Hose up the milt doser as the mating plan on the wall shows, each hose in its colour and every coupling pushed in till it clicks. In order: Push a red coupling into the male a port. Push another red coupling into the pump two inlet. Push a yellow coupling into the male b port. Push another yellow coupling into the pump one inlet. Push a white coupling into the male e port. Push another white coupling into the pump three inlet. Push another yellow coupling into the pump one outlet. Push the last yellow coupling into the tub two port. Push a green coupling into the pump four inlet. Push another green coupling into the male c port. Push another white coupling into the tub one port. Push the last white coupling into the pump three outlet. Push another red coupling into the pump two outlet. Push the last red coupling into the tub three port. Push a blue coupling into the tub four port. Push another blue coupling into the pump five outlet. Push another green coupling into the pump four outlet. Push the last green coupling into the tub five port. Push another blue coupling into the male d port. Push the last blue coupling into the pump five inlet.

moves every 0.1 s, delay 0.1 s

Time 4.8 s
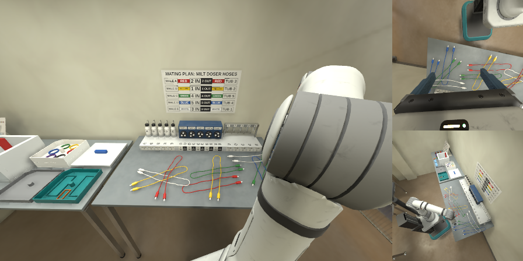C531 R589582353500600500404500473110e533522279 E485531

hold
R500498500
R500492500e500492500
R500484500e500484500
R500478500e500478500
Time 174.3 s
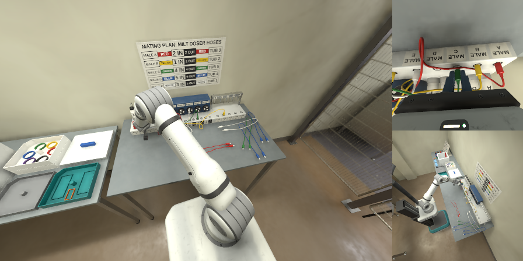C547 R413672423483570570403500477014e467563336 E483547

R502507500
hold
hold
R501508499498500499500
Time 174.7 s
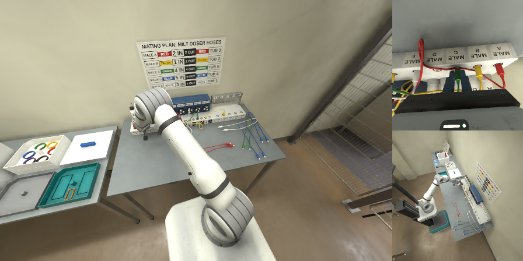C547 R413673423484570570403500477014e466564336 E483547

R501511499
R501514499
R501516498498500498500
R501517498
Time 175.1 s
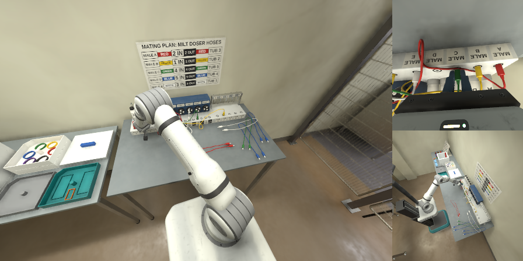C547 R413673423484570570403500477014e466565337 E483547

hold
R501516498
hold
hold
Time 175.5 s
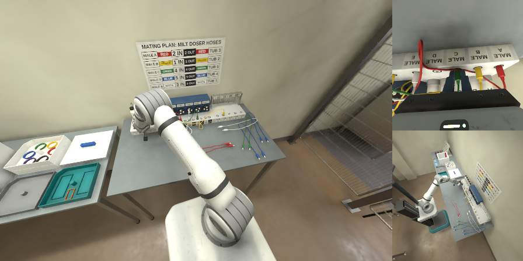C547 R412674424484569571403501477014e465565337 E483547

R502515498496499499500
R501512498
R501506499498500500500
R501503499
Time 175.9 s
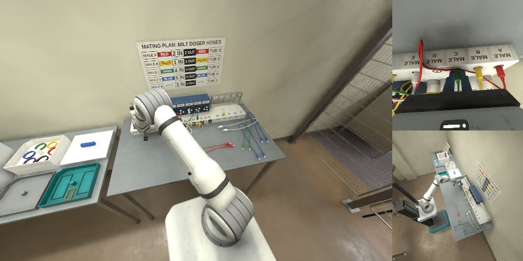C547 R413674423484570570403501477014e465565337 E483547

R500503499499500500500
hold
hold
R500502499
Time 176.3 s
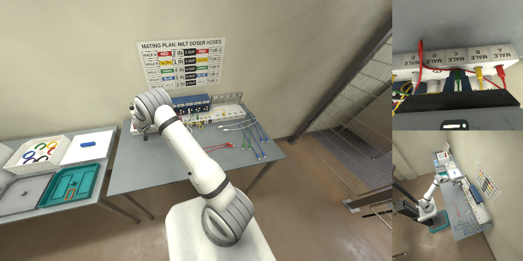C547 R413674423484570570403501477014e466565336 E483547

R500502499499500500510
R500501499499500500506
hold
hold
hold
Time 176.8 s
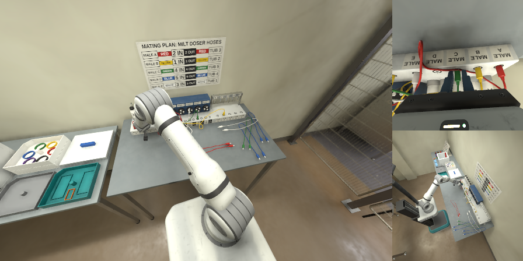C547 R413674423484570569403500477020e466564336 E483547

R501496500
R501493500
R500494500
hold
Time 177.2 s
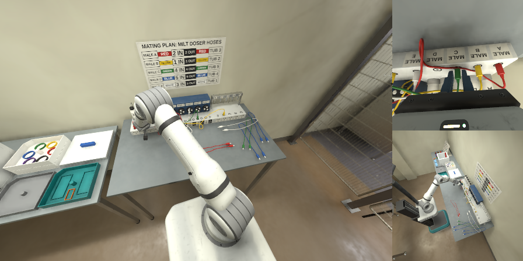C547 R413672423484570569403500477020e467564336 E483547

hold
hold
R501500500500500500480
hold
R500500500
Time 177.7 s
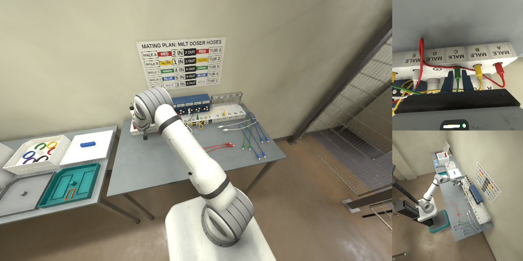C547 R413672423484570569403500477020e467563335 E483547

hold
hold
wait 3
R500503499
R500507499499500499500
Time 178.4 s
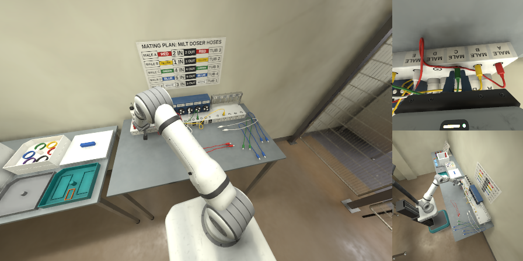C547 R413672423484570569403501477014e467563335 E483547

R501510498
R501513498
R501514498497499499500
R501514498
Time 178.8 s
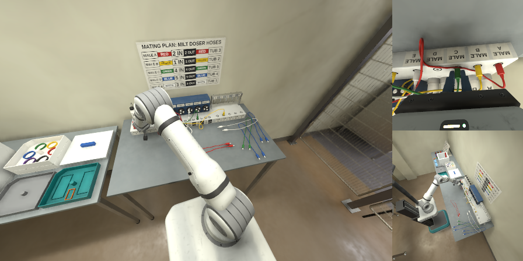C547 R413672423484569570403501477014e466564336 E483547

hold
R501515498497500499500
hold
hold
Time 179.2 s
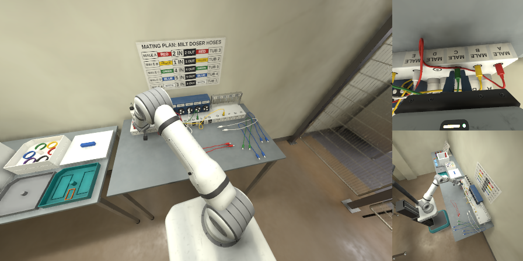C547 R413672423484570570403501477014e466564336 E483547

hold
R501513498495500499500
R501513498494500498500
R501514499493499498500
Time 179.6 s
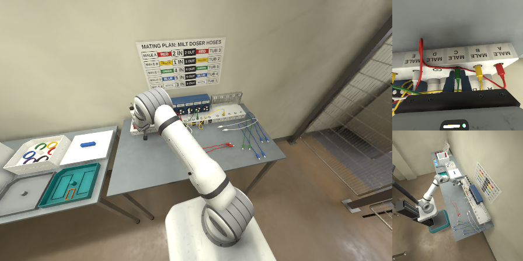C547 R413673424485571569403501477014e466564336 E483547

R501514499494499498500
hold
R501515498496500499500
hold
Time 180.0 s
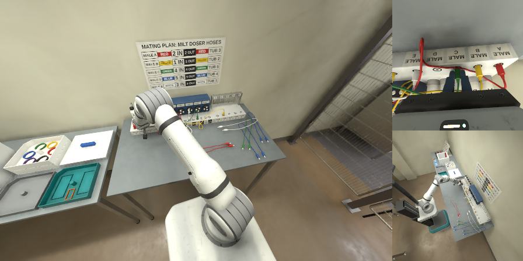C547 R413673424485573566403501477014e466564337 E483547

hold
R500506499499500500500
R500499499501500501500
R500497499
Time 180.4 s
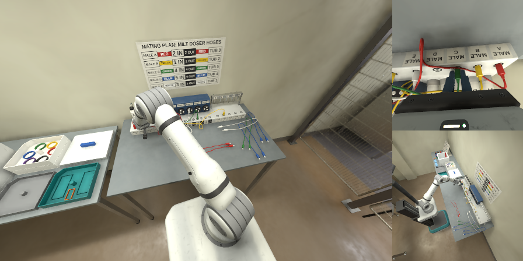C547 R413673423485573567403501477014e466564336 E483547

hold
hold
R499497499
hold
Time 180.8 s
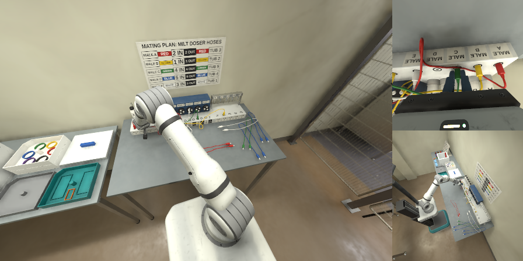C547 R413672423485573567403500477014e467563336 E483547

hold
R500497499
hold
hold
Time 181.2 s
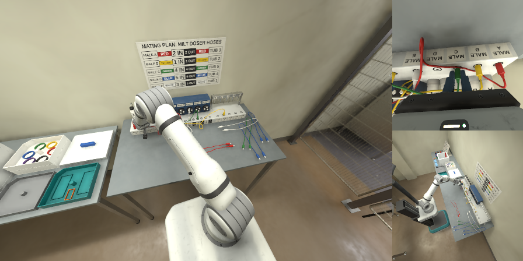C547 R413672423485573567403500477014e467563336 E483547

hold
hold
R500499499
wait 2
R500497499
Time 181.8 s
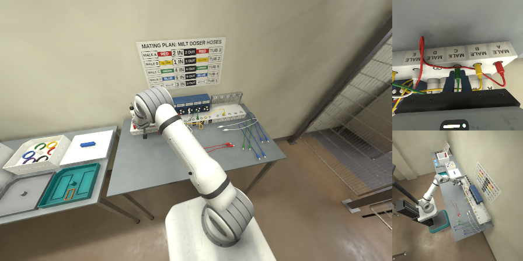C547 R413671423485573567403500477014e467563335 E483547

R500495499
R500492499
R500490499
R500493500
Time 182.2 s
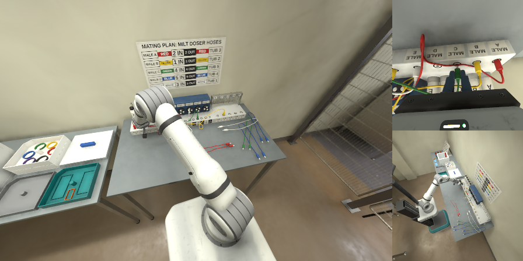C547 R413670423484573567403500477014e468562335 E483547

R500497500
R500502500
R500506500
R500508500
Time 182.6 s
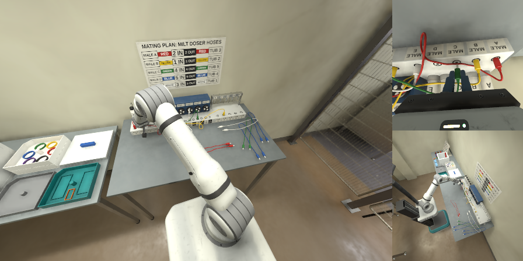C547 R413668423484573567403500477014e468561335 E483547

R500508500
R501507499
R501508500499500499500
hold
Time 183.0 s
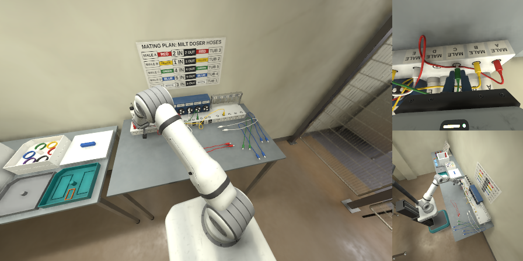C547 R413670423484572567403500477014e467563336 E483547

R501509500
hold
hold
R501505500499500499500
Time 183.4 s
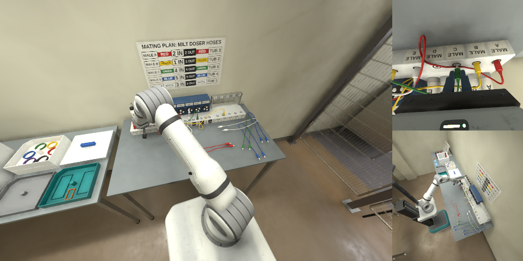C547 R412670423484572567403500477014e467563336 E483547

R501501500
R501497500500500500500
R501495500
R500493500
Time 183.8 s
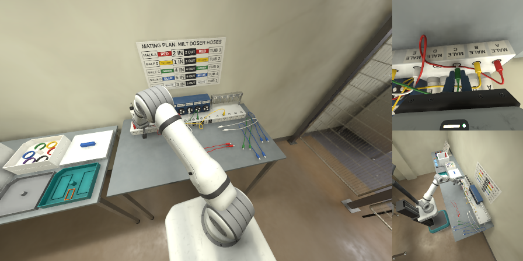C547 R413670423484572567403500477014e468562335 E483547

hold
R500498500
hold
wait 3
R501500499505500501500
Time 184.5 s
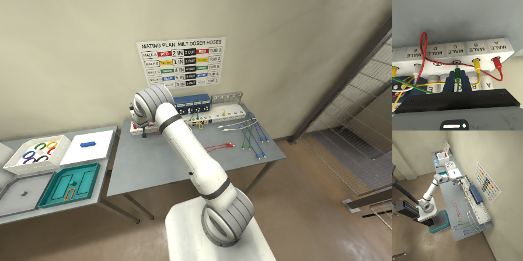C547 R413668423484572567403500477014e468561335 E483547

R502501497509500502500
R502503496511500502500
R501504497509500502500
R500504498506500502500
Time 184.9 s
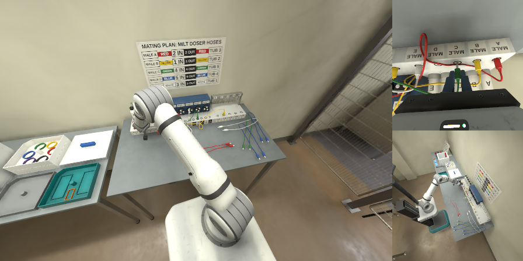C547 R414669422483565574403500477014e467561334 E483547

R500502500
R500501503
R501500507
R501500510
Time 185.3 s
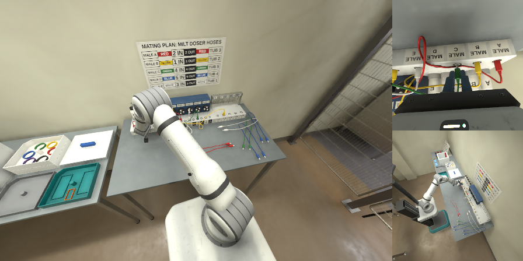C547 R413670422482560577403500477014e466563334 E483547

R502500512
R502500513
R502499514
R502499513
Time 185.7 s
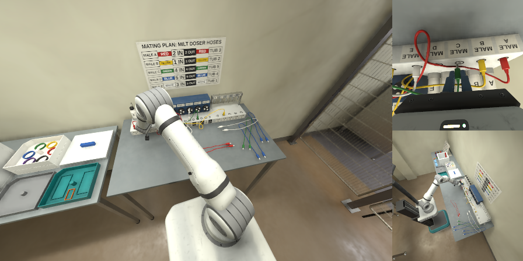C547 R414670426482561577403500477014e467565336 E483547

R501499510
R500498502
R499497494
R497496486
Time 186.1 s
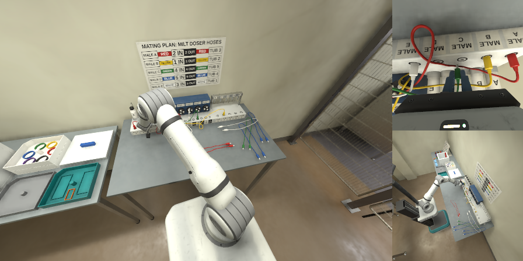C547 R415670431482561577403500477014e467566338 E483547

R497497482
R497497483
R499498487
R499499493
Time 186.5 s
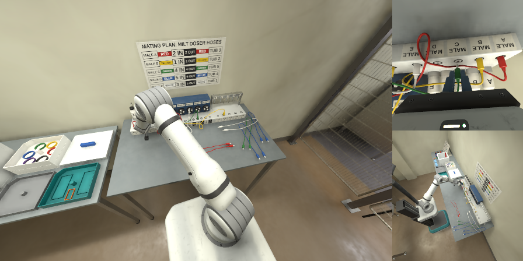C547 R414668424482560578403500477014e467563335 E483547

R500500497
R500500499
hold
hold
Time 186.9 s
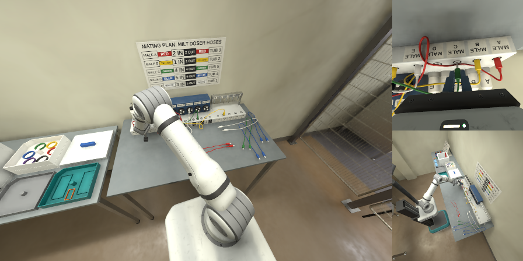C547 R413668422482561577403500477014e466562334 E483547

R500501500
R500503501
R500504501
R500505500
R500506499
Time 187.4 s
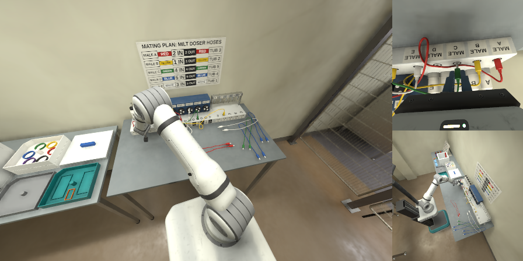C547 R413669423482561577403500477014e466563334 E483547

R500507499500500499500
R500507500499500499500
R501508500
R501507500
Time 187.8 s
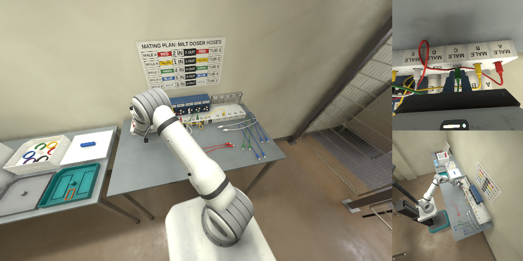C547 R413671423482560578403501477014e465564335 E483547

R501506500
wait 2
R501508499498500499500
R501511499
R501514499
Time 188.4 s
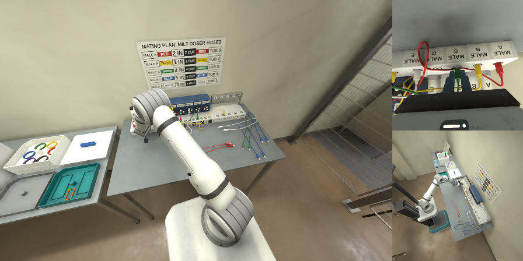C547 R413672423482560578403500477014e465564335 E483547

R501516499497500498500
R501517499
R501518499
hold
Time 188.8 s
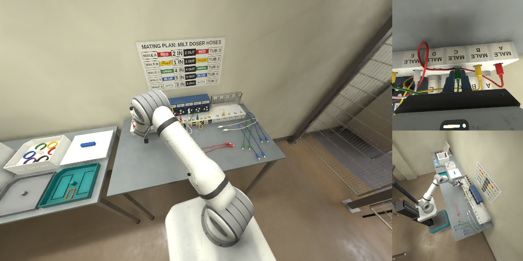C547 R413672423482560578403501477014e464565336 E483547

hold
R501510499497499499500
R501504500497499500500
R501502500498500500500
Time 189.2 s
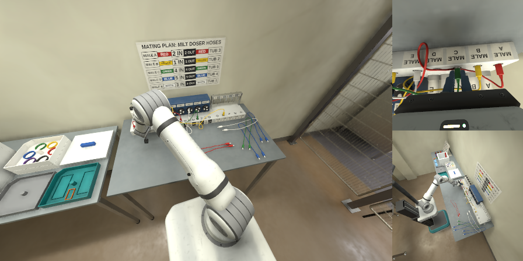C547 R413672423482559579403501477014e464565335 E483547

hold
hold
hold
R500501500499500500510
R500501500499500500506
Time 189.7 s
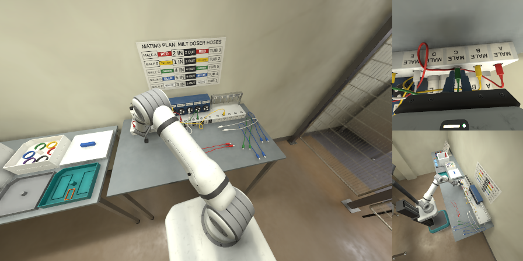C547 R413672423482560578403501477014e465565335 E483547

hold
hold
hold
R501497500
R501496500
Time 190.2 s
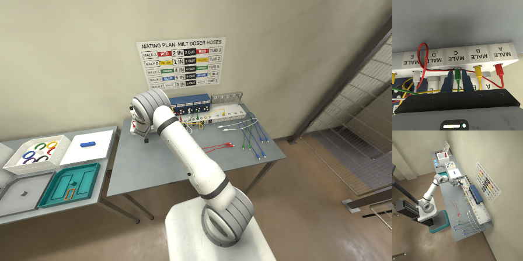C547 R413673422482561577403500477020e465565335 E483547

R500496500
hold
hold
hold
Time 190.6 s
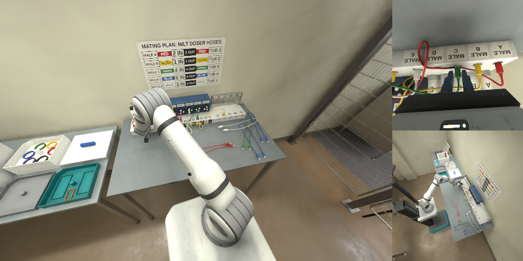C547 R413671423482561577403500477020e465564335 E483547

R501500499500500500480
hold
R500500500
hold
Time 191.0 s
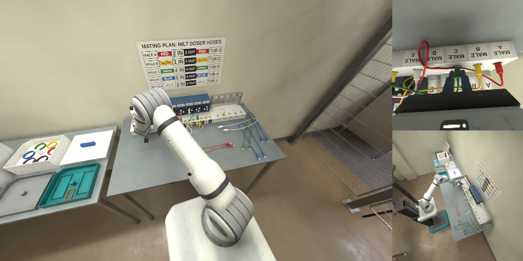C547 R413671422482561577403500477014e465564335 E483547

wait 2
R500503500
R501507499499500499500
R501510499
R501512499498500499500
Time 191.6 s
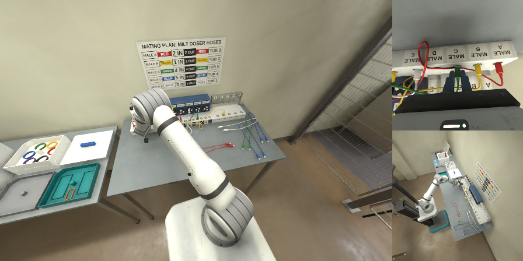C547 R413671423482561577403501477014e465564335 E483547

R501514499
R501514499
hold
hold
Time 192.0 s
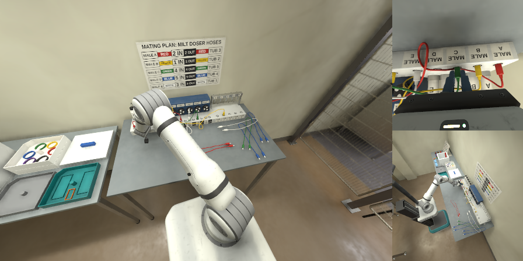C547 R413672423482560578403501477014e464565335 E483547

R501505500498500499500
R501499500498500500500
R501498500499500501500
hold
hold
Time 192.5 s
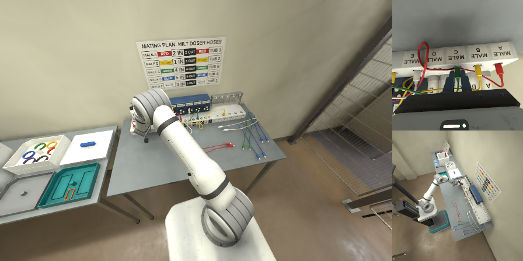C547 R413672422481561577403500477014e465564335 E483547

hold
R500498500
hold
hold
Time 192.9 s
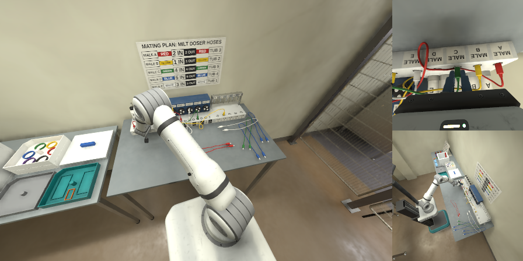C547 R413672422481561577403500477014e465564335 E483547

hold
R500498500
R500497500
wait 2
R500498500
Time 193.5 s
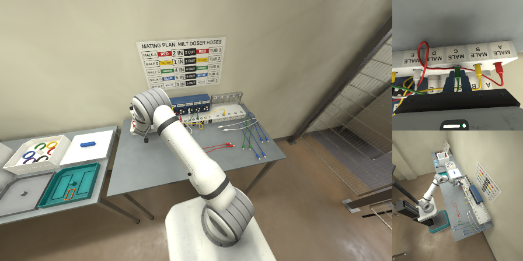C547 R413671422482561577403500477014e466564334 E483547

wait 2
R500496500
R500493500
R500491500
R500490500
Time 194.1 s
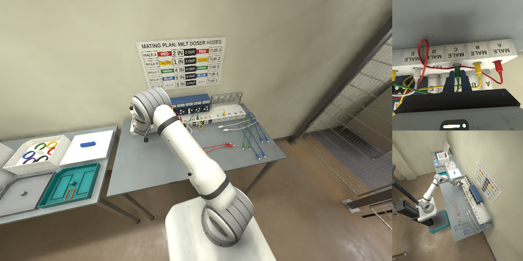C547 R413670422482561577403500477014e466563334 E483547

R501494499
R501497499
R500502500
R500506500
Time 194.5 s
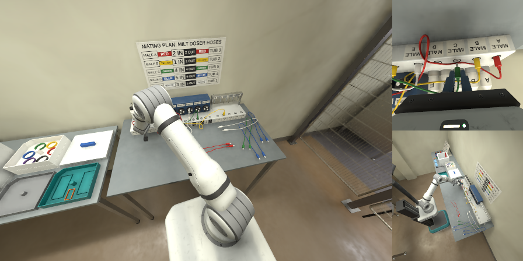C547 R413667422481560577403500477014e467561333 E483547

R500509500
R500508499500500499500
R500506500
R501507499499500499500
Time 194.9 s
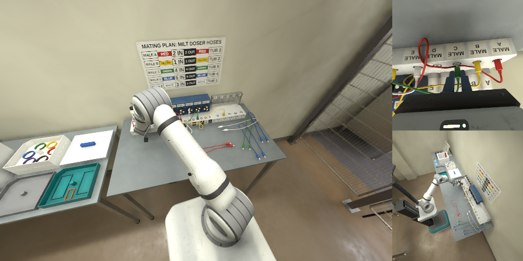C547 R413670423482560578403500477014e466563334 E483547

R501507499
hold
hold
R501507499
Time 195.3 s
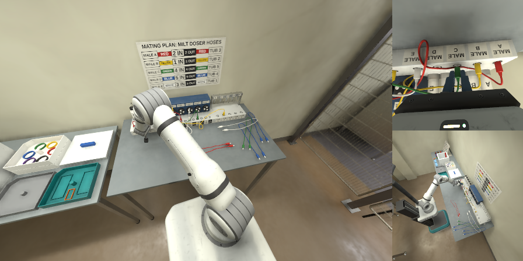C547 R413671423482560578403501477014e465564335 E483547

R501509499498500499500
R501512499
R502514499497500499500
R502514499
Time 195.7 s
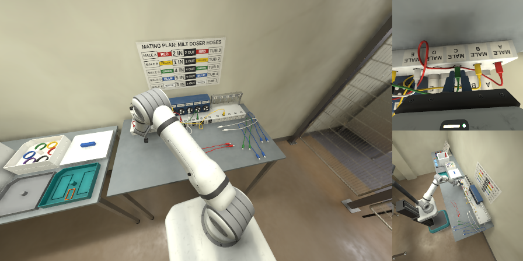C547 R413671423482560578403501477014e465564335 E483547

R502515499
hold
hold
R501503500498500499500
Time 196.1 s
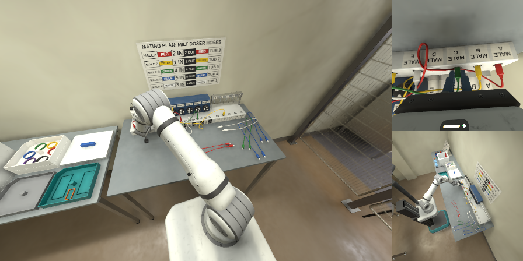C547 R413672423482560578403501477014e464565335 E483547

R501496500499500500500
R501495500
hold
hold
